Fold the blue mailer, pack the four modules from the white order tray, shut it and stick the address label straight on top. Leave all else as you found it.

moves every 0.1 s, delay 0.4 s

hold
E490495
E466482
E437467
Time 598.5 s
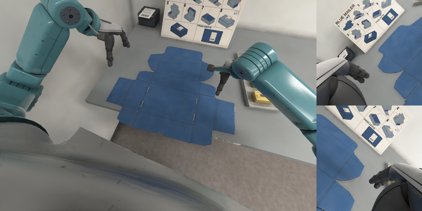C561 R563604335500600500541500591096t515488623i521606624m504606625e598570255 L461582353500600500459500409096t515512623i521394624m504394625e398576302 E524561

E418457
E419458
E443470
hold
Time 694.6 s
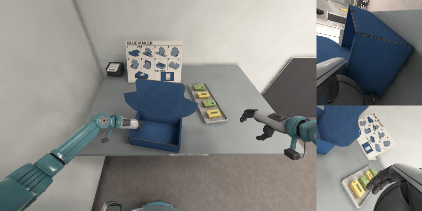C548 R592612316506598518465486592068t515505624i521588625m504589626e618584219 L466656351507584553400507502006t515455622i521436624m504432625e409600266 E500548

R500527488495517503500 Lt503486494i500508498
R498530487495517503500
R496533486496517503500 Lm500505499
R496527489497514503500
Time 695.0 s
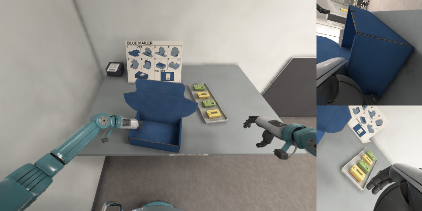C548 R595620312505599509489491599068t515505624i521588625m504589626e612590216 L466656351507584553400507502006t515455622i521435624m504432625e409600266 E500548

R498514494498507501500
Lt503489496i499506499m500504499
Lt503491496i499505499
Lt503488495i499506498
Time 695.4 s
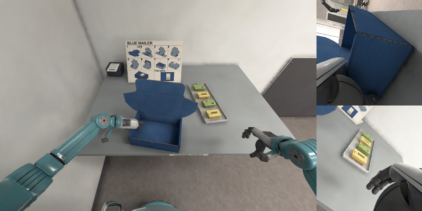C548 R594632306501600502514498599068t515505624i521588625m504589626e603597211 L465656351507584553400507502005t515454622i521436624m504432625e409600266 E500548

Lt503486494i500507498m500505499
Li500508497m500505498
Lt503485493
R500499501
Lt503488495i499506499m500504499
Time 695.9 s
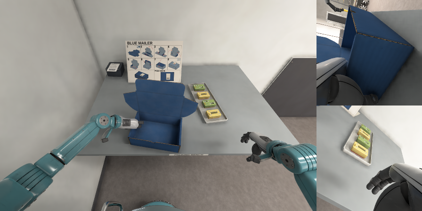C548 R594636305500600500520500598068t515505624i521588625m504589626e600599210 L466656351507584553400507502005t515454622i521436624m504432625e409600266 E500548

Lt503491496i499504499
Lt503490496i500505499
Lt503488495i500507498m500505499
Lt504485493i500509497m500506498 B501500501
Lt503488495i499507498m500505499 B507496507
Lt503486494i499508498 B518488519
Lt503485494 B530481532
Lm500506498 B541475542
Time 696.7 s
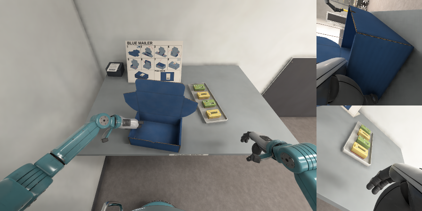C548 R594635305500600500520500598068t515505624i521588625m504589626e600599211 L466656351507584553400507502005t515454622i521436624m504432625e409600266 E500548

Lt504485493 B547472548
Lt503488495i500507498 B550470551
Lt503490496i500506499m500504499 B548471550
B542475545
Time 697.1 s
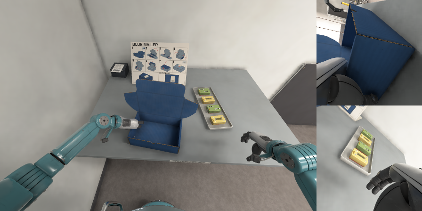C548 R594635305500600500520500598068t515505624i521588625m504589626e598599207 L465656351507584553400507502005t515454623i521435625m504432625e408600266 E500548

Lt503487495i500508498m500505499 B533480535
Lt503489496i500507498 B522487523
Lt503487494i500509497m500506498 B510494510
Lt503485493i499510497
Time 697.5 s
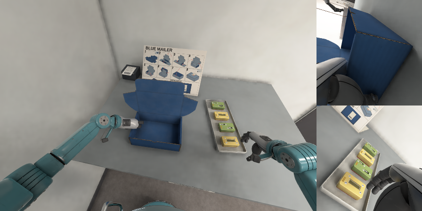C548 R593635305500600500520500598068t515505624i521588625m504589626e598599206 L465656351507584553400507502005t516454623i521435625m504432625e408600265 E500548

Lt503487494i499508498m500505498
Lt503490496i499505499m500504499
Li500506498
Lt503489495
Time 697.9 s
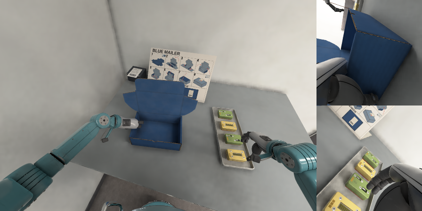C548 R594635305500600500520500598068t515505624i521588625m504589626e600599210 L465656351507584553400507502005t516454623i521435625m504433625e409600266 E500548

Lt503487494i500508497m500505498
Lt503486494
Lt502490496i500506499m500504499
Lt503489496
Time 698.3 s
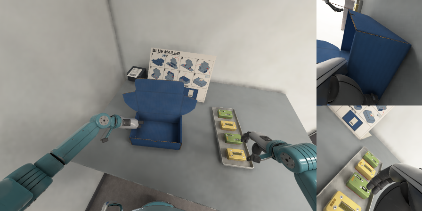C548 R594635305500600500520500598068t515505624i521588625m504589626e600599211 L465656351507584553400507502005t516454623i521435625m504433625e409600266 E500548

Lt503487494i499507498
R499506501500499500500t500503500i500497500m500496500 L500500500t502493497i499504499m500503499
R498518504500497500500t500505500m500498499 Lt500499500i500501500m500501500
R497527506500496500500t500501500i500499500m500499500 Lt500501500i501499500m500499500
R496531506500495500500t500503500i500498500m500499500 Lt500501500i500498500m500498500
R496531505500496500500t500509500i500494500m500496500 Lt500502500i500498500m500497500
R498532503t500501500i500499500m500499500 Lt500502500i500497500m500497500
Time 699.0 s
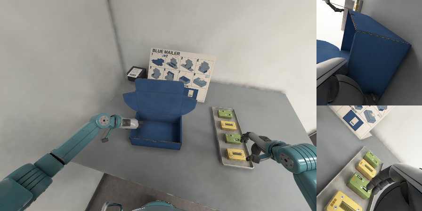C548 R593637305500600500519500598065t515507624i521586625m504587626e600599210 L465656351507585553400507502006t516455623i521435625m504433625e409600266 E500548

R499527500t500498500m500499500 Lt500514500i500491500m500493500
R500515499m500501500 Lt500520501i500489500m500492500
Lt500518501i500493500m500495500
Li500499500m500499500
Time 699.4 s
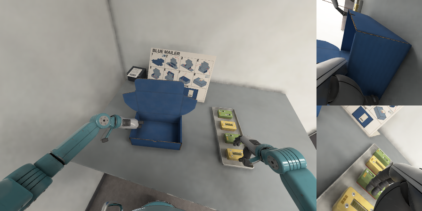C548 R592650308500600500514500599055t515513624i521582625m504584625e598601212 L465656351507585553400507502011t515457623i521433625m504430625e409600266 E500548

Li500503500m500503500
Lt500502500i500504500m500504500
Li500504500m500504500
Rt500503500i500498500m500498500 L500499500i500502500
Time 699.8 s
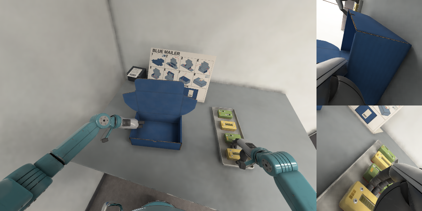C548 R592655308500600500513500599060t515509624i521584625m504585625e596602212 L465656351507584553400507502038t515476624i521423625m504423626e409600266 E500548

Rt500505500i500495500m500495500 L500489496
Rt500505500m500495500 L499477492
Rt500504500i500495500m500495500 L498470490
Rt500504500i500495500m500495500 L498469490
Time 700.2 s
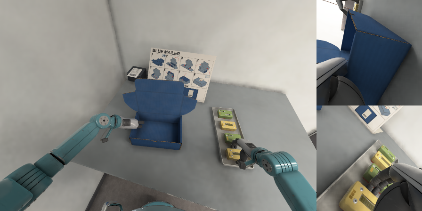C548 R592655308500600500514500599060t515509624i521584625m504585625e596602212 L465656351507584553400507502037t515479624i521427625m504427626e409600266 E500548

Rt500504500i500495500m500495500 L499470490
Rt500499500i501500500m500495500 L499470491
Rt500506499i500497499m500499499 L497470498498496495500
R500499500t501514498i500492499m500497499 L494471508497491490500
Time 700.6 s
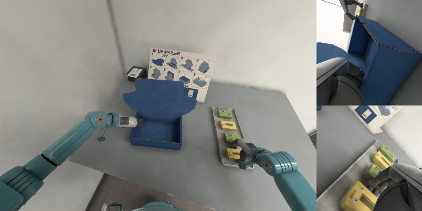C548 R592655308500600500514500599048t515515624i521578625m504578625e596602212 L465644347507584553400507502036t515479624i521427625m504427625e402598263 E500548

R500490500t501522496i500487498m500495498 L491473512496488487500
R498479501t501520497 L488473512496487486500
R482475507499499500500t501520496i499486497m500492498 L484475509497487486500
R464478514 L479478507497488486500
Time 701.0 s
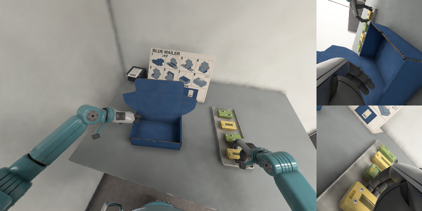C548 R592655308500600500514500599046t515515624i521576625m504577625e596602212 L464633346508585552401511498036t515479624i521427625m504427625e399596263 E500548

R454480518498499500500t502520496 L475483505497488486500
R452481518498499500500 L472488504496488486500
R451482517 L471494503497488486500
R451483517499499501500 L473500504497488486500
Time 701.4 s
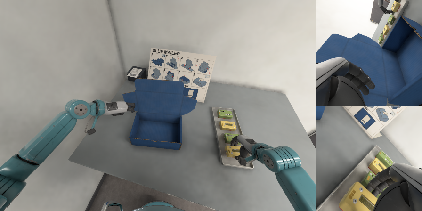C548 R587648310500600499513501599044t515517624i521576625m504577625e597602213 L458623350516585550407529479036t515479624i521427625m504427625e396595261 E500548

R450484516 L478505508497488486500
R450485515 L485508513497488486500
R450486514500499500500 L492510516497487487500
R449487514e473502531 L498510519498487487500
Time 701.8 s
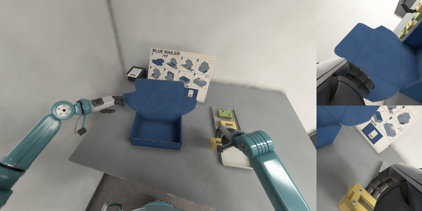C548 R567640317500600497512503599044t515516624i520576625m504576625e588609226 L447618351525584549420546462036t515479624i521427625m504427625e392595255 E500548

R448490514501499501500e484497535 L504508522498487487500
R448493514e492492538 L508507523498488487500
R449498513501500501500e493490538 L506505516498492492500
R449503514502500501500e490488537 L502502506
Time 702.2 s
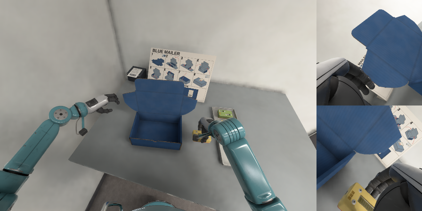C548 R546634323500600497511504599044t515516624i520576625m504576625e575612239 L442621357532580550439558446036t515479624i521427625m504427625e395598252 E500548

R452513514502501501500e485490530
R458524515502501500500e477494518
R470536514e477499507
R482544513e482500501
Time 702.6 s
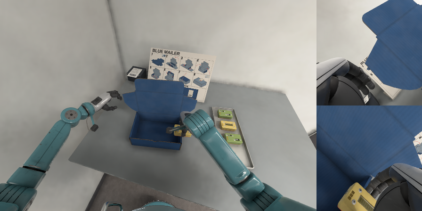C548 R522632330499600498510502599044t515516624i520576625m504576625e568609258 L444624365537577552456564437036t515479624i521427625m504427625e403602256 E500548

R492543509500501501500e490501498
R498535503
R500521500 L500500500500500499500
R501509499
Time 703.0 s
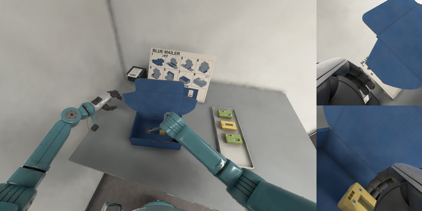C548 R509643336500600500512500599044t515516624i520576625m504576625e562607263 L445624365537577552456564437036t515479624i521427625m504427625e403602256 E500548

R501505499
hold
Rt500521496i501488498m500494499
hold
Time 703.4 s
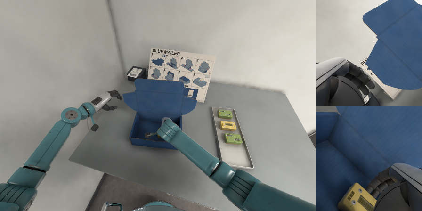C548 R508654338500600500513500599044t515516624i520575625m504576625e558607263 L445624365537577552456564437036t515479624i521427625m504427625e403602256 E500548

hold
L499500501
hold
hold
L500500501
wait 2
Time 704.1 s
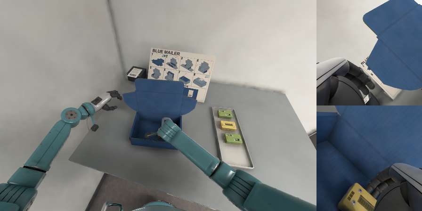C548 R508654338499600501513500599044t515516624i521575625m504576624e558608263 L444624365537577552456564437036t515479624i521427625m504427625e403602256 E500548

R501505499499499499500t500512499i500493500m500497500
Rt500501500i500499500m500499500
Rt500499500i500501500m500501500
Rt500499500i500501500m500502500
Rt500499500i500502500m500502500
Rt500498500i500502500m500503500
Rt500493500i500509500m500508500
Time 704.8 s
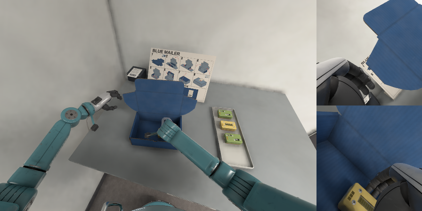C548 R508655338500600500512500599046t515514624i521576625m504576625e558607263 L444624365537577552456564437036t515479624i521427625m504427625e403602256 E500548

Rt500493500i500509500m500508500
hold
hold
hold
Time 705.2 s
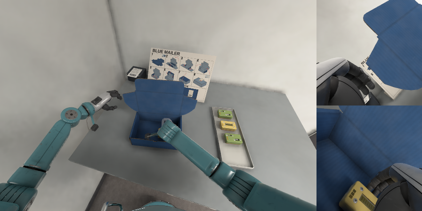C548 R508656337500600500512500599051t515513624i521579625m504580625e558608262 L444624365537577552456564437036t515479624i521427625m504427625e403602256 E500548

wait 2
R500499500
R500489500
R500469500
R509457499501500501500
R527460495502499501500
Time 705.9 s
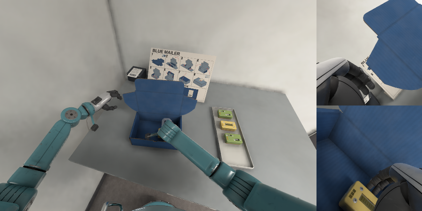C548 R508656337500600500512500599065t515506624i521587625m504587625e558608262 L444624365537577552456564437036t515479624i521427625m504427625e403602256 E500548

R543471492502498501500
R552479493502498501500e548498488
R555486496501499502500e549494488
R556492501
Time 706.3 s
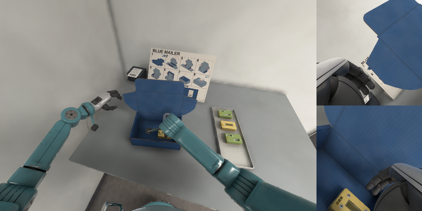C548 R511643337499600501512499599065t515506624i521587625m504587625e560607263 L445624365537577552456564437036t515479624i521427625m504427625e403602256 E500548

R556498505500501501500
R555502508499502500500
R555504510498503500500
R555504512
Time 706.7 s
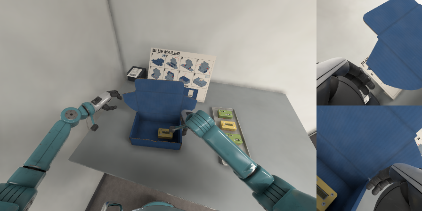C548 R535634335497600504510497599065t515506624i521587625m504587625e583605257 L444623365537577552456564437036t515479624i521427625m504427625e403602256 E500548

R555504513499502499500
R555504514499502499500
R554502514499502499500
R554500514499502498500e522482501
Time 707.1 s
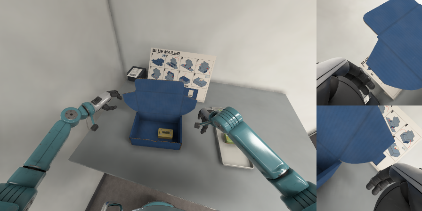C548 R555635338496600502513498599065t515506624i521587625m504587625e593602253 L444623365537577552456564437036t515479624i521427625m504427625e403602256 E500548

R554499514
R555497514500501498500
R544497512
R523498506500500499500
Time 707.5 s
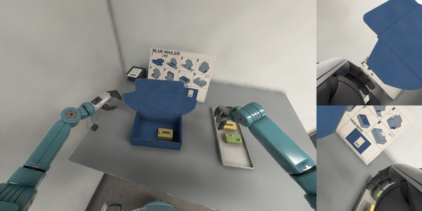C548 R578636343498600501515500599065t515506624i521587625m504587625e603595252 L444623365537577552456564437036t515479624i521427625m504427625e403602256 E500548

R507499502
hold
hold
hold
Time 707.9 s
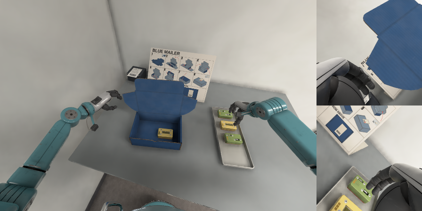C548 R598635348499600500516500599065t515506624i521587625m504587625e610588253 L444623365537577552456564437036t515479624i521427625m504427625e402602256 E500548

hold
R499501499
R499501499
hold
R499500500
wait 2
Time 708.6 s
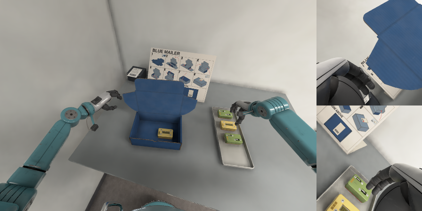C548 R598635348500600500516500599065t515506624i521587625m504587625e611588253 L444623365537577552456564437036t515479624i521427625m504427625e403602256 E500548

R500512501500501500500t501502500i500498500m501498500
R499523502t501505500i500497500m501499500
R499529502500501500500t500502500i500498500
R499529502500501500500
R500531501
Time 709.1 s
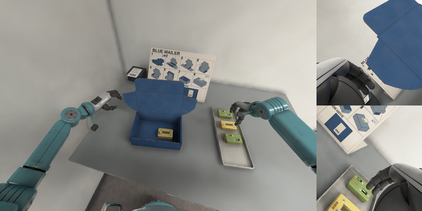C548 R598636348500600500516500599065t515506624i521587625m504587625e610589253 L444623365537577552456564437036t515479624i521427625m504427625e403602256 E500548

R500530500
R500519500
R500507500
hold
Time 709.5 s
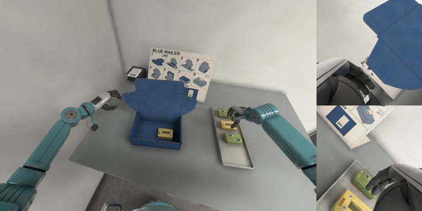C548 R598646349500600500517500598061t515509624i521585625m505586625e607592253 L444623365537577552456564437036t515479624i521427625m504427625e403602256 E500548

hold
hold
hold
hold
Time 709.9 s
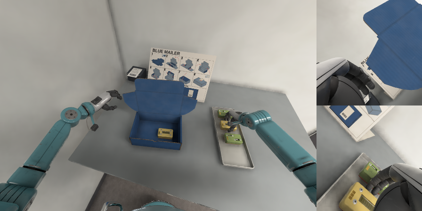C548 R598654349500600500518500598061t515509624i521585625m505586625e604594254 L444623365537577552456564437036t515479624i521427625m504427625e403602256 E500548

hold
Rt500505500i500495500m500495500
hold
Ri500495500m500495500
Rt500504500i500495500m500495500
Rt500504500i500495500
Rt500504500i500495500m500496500
Rt500500499i500499500m499500500
Rt500508499i500496499m500499500
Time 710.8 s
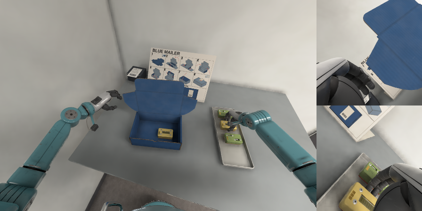C548 R598654349500600500518500598051t515514624i521579625m505580625e604594254 L444623365537577552456564437036t515479624i521427625m504427625e403602256 E500548

Rt501516498i499491498m500496499
Rt501520497i499488498m500494499
hold
Rt502520497i500486498m500492499
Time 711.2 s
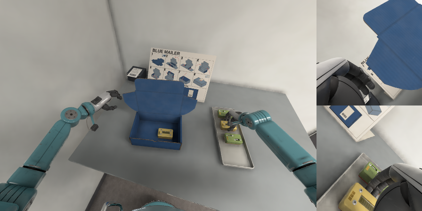C548 R598654349500600500518500598048t515514624i521577625m504578625e604594254 L444623365537577552456564437036t515479624i521427625m504427625e403602256 E500548

hold
Rt502520496
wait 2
R500494500
R500483500
R490477498
R470479493499498499500
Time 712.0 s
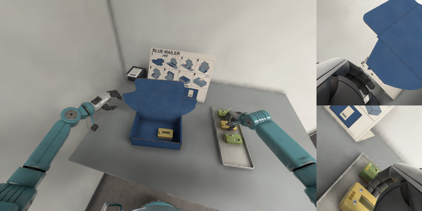C548 R598654349500600500518500598044t515516624i521576625m504576625e604594254 L444623365537577552456564437036t515479624i521427625m504427625e403602256 E500548

R454482488499497499500
R449482486499497499500
R451480486499497498500
R451479486
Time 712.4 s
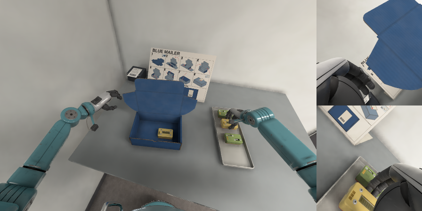C548 R595648348500600500517500598044t515517624i521576625m504577625e605593253 L444623365537577552456564437036t515479624i521427625m504427625e402602256 E500548

R452478487500498498500
R452477487500498498500
R451477487500498497500e480505515
R450479488
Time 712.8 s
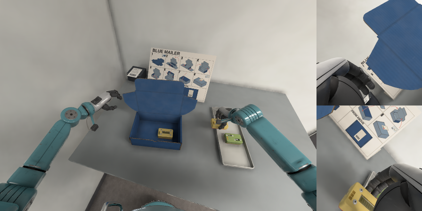C548 R577641343502600499513501599044t515517624i521576625m504577625e602596253 L444623365537577552456564437036t515479624i521427625m504427625e403602256 E500548

R450482490500499498500
R448486491500499498500
R447491493
R446496495
